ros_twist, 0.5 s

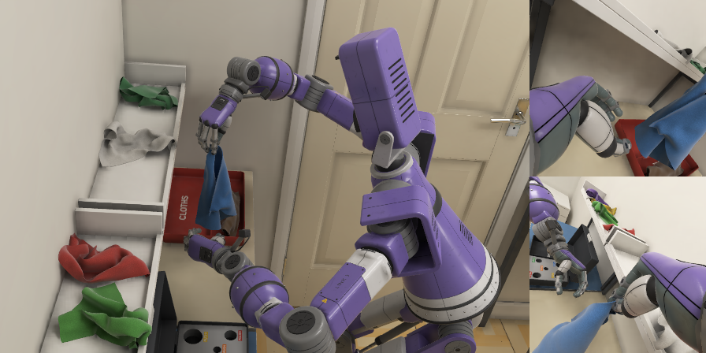R 548 -59 382, 8 20 -98, 37 90 21, 0, tips 12 45 123, 21 49 125, 1 50 127, -13 46 122. L 518 74 201, 8 -90 -42, -100 -9 0, 38, tips 15 -20 124, 21 -73 125, 4 -73 125, -13 -73 122. Base. Camera 242 1267 1305, 10 -80 -59, -98 -19 9

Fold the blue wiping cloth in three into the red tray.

right_twist: {linear: {x: 0.002, y: 0.001, z: 0.000}, angular: {x: 0.00, y: 0.00, z: 0.27}}
right_gripper: {position: 0.000}
right_thumb: {thumb_x: 0.000, thumb_y: 0.000, thumb_z: 0.000}
right_index: {index_x: 0.000, index_y: 0.000, index_z: 0.000}
right_middle: {middle_x: 0.000, middle_y: 0.000, middle_z: 0.000}
right_ring: {ring_x: 0.000, ring_y: 0.000, ring_z: 0.000}
left_twist: {linear: {x: 0.009, y: -0.014, z: 0.008}, angular: {x: 0.00, y: 0.00, z: -0.02}}
left_gripper: {position: 0.038}
left_thumb: {thumb_x: 0.000, thumb_y: 0.000, thumb_z: 0.000}
left_index: {index_x: 0.000, index_y: 0.000, index_z: 0.000}
left_middle: {middle_x: 0.000, middle_y: 0.000, middle_z: 0.000}
left_ring: {ring_x: 0.000, ring_y: 0.000, ring_z: 0.000}
cmd_vel: {linear: {x: 0.000, y: 0.000}, angular: {z: 0.000}}
